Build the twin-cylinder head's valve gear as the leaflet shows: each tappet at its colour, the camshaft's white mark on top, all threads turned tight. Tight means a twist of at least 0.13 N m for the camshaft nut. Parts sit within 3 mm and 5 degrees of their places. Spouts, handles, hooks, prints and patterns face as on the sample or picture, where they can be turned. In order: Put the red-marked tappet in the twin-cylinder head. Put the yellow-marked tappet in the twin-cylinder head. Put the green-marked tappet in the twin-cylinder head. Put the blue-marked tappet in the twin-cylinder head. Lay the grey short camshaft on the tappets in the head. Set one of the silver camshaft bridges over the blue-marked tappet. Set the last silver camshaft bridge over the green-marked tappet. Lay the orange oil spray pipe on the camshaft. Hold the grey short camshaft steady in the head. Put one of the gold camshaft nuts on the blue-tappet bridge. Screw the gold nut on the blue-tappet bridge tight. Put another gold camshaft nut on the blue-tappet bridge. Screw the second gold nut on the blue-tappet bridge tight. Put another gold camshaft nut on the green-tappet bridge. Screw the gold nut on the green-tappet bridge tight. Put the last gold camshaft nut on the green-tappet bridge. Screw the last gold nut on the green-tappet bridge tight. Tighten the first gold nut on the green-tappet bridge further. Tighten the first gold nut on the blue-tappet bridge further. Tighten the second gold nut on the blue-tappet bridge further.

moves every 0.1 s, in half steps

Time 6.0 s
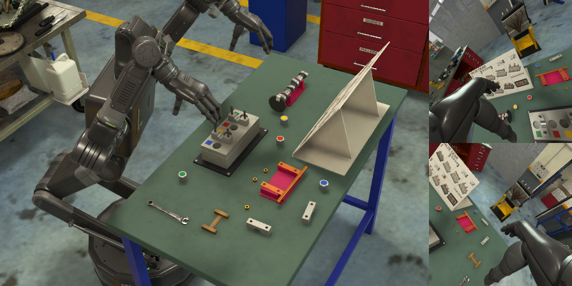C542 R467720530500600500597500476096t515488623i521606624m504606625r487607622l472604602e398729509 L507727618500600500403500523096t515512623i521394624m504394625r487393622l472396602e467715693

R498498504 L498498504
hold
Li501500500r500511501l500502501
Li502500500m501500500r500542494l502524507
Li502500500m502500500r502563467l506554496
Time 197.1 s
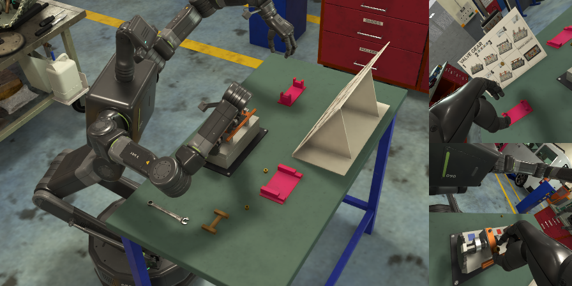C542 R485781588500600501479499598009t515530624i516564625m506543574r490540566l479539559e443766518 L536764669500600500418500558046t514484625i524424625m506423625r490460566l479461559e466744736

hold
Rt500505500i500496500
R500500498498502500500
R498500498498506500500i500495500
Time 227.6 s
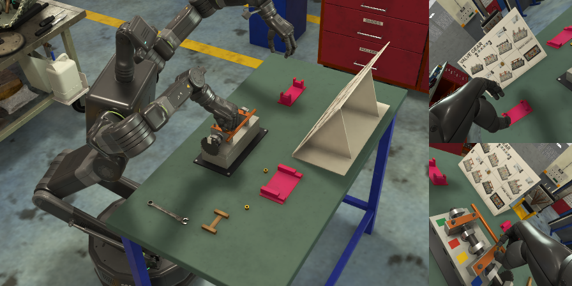C542 R485782587500600501597500476000t514536623i517558624m507544570r490540561l479539555e423727520 L536764669500600500418500558046t514484625i524424625m506423625r490460566l479461559e466744736

R498498500498608500500i501489496m500500497r500500497l500500498e539434600
R498498500498612500500t503509497i500490497m500500497r500501497l500500498
R498496500500612500500t504511497i501489497m500500497l500500498e541462604
R498498500500612500500t504510497i502491497m500500497r500501498l500501498
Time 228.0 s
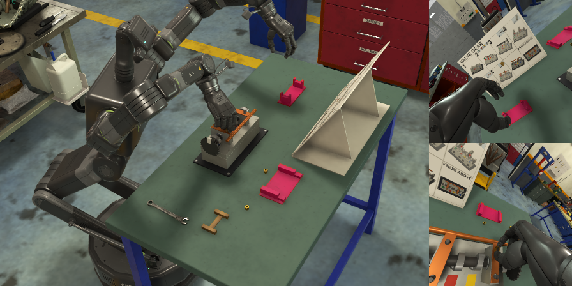C542 R485782587500600500550500413000t513535623i516557625m507544566r490541558l479540553e431716541 L536764669500600500418500558046t514484625i524424625m506423625r490460566l479461559e466744736

R498498500500612500500t505512496i502490496m500500497r500501498
R498498500500612500500m500501498l500501499e538500576
R498498500500610500500m500501498r499501499l500501499
R498496500500610500500r499501499
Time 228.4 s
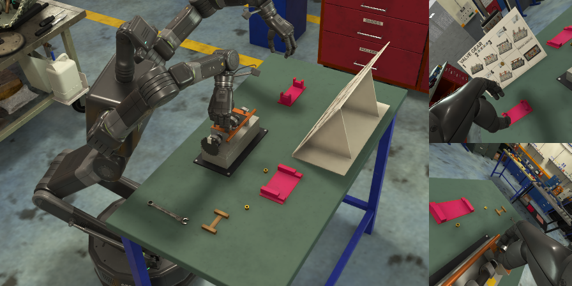C542 R485782587500600500471500404000t513536623i517558625m507545563r490542556l478541552e438716557 L536764669500600500418500558046t514484625i524424625m506423625r490460566l479461559e466744736

R498498498500604500500t505509497i500492497l500501499e527514538
R496498498498588500500t506505499i500496499r500501499e503488558
R496498500498562500500t506504499i499497499m500500501r500501500e486474567
R500496498500532498500t507506499i500496499l501500501
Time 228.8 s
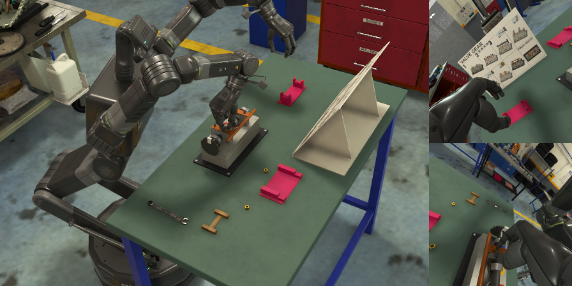C542 R485782588500600499424499435001t514535623i516558625m507545563r490543556l478542551e440714568 L536764670500600500418500558046t514484625i524424625m506423625r490460566l479461559e466744736

Rt506507498i501494498
Rt504508498i501492498
Rt502509497i501491497m500500499l500500499
Rt500505498i501495498
R496498498t499500500i500499500m500500501l500500501
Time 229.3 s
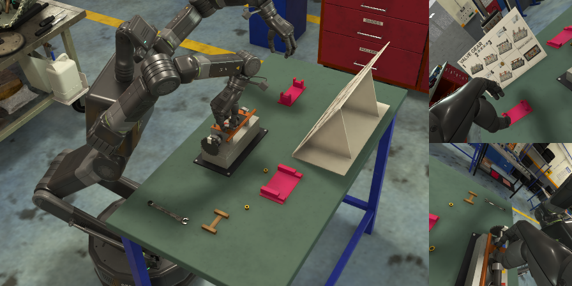C542 R485782588500600500423500437001t518536623i516559625m507545563r490543556l478542551e440714569 L536764669500600500418500558046t514484625i524424625m506423625r490460566l479461559e466744736

Rt499499500i500501500m500500501l500500501
R498496496t499498500i500502500
R498492498t499498500i500502500
R496484500t500497500i500503500
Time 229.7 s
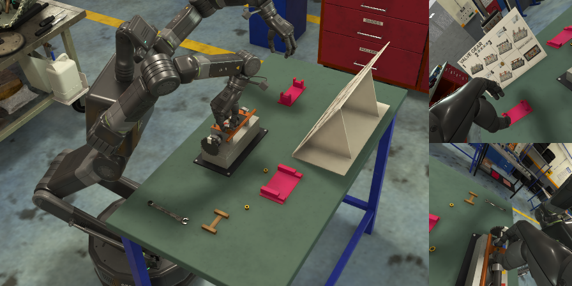C542 R485781587500600500423500436004t517533624i516561625m507545564r490543556l478542552e439714569 L536764669500600500418500558046t514484625i524424625m506423625r490460566l479461559e466744736

R497478494500492500500t499497500i499503500m500500502r500499502l501500501
R502478478500476500500t499497500i499503500m500498504l501497503e498504472
R505484460500462500500t499497500m500497505r500498506l500499503
R508494449500450500500i500502500m499500506r500499504l500499502
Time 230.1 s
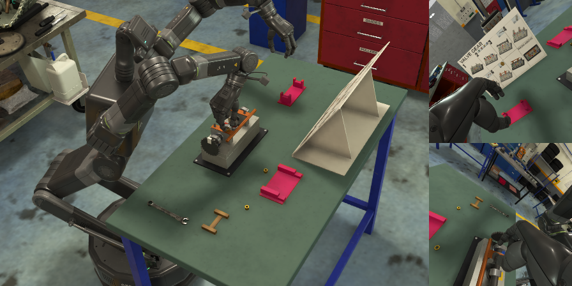C542 R486777583500600500434500425009t516530624i515564625m507543567r490541559l478540554e438713564 L536764669500600500418500558046t514484625i524424625m506423625r490460566l479461559e466744736

R509502445500442498500m499501505l501498503
R509508445500438500500t499499501r500500502l501498503e481502438
R509512443500440500500m500500502r500500502e486514427
R509518443500440500500m500500502r500500502l500500502
